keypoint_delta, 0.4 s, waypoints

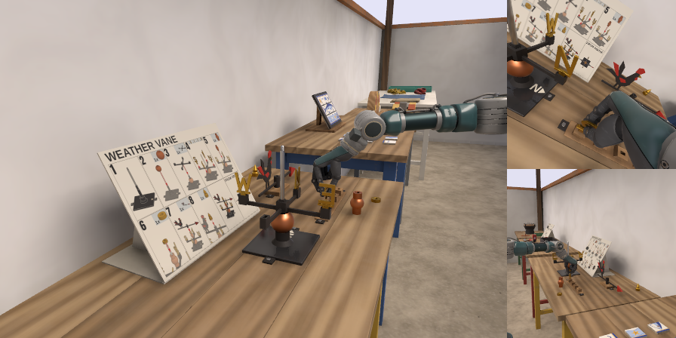R 197 352 964, -7 99 -15, -90 0 43, 0, tips 15 37 124, 23 51 126, 6 52 125, -10 40 61, -21 40 55. Base. Camera 429, -1 28 96, 100 2 0

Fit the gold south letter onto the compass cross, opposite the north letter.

R500459496500500501500500501t501514495i499496497m500495497r500501496l500501497 B500500500
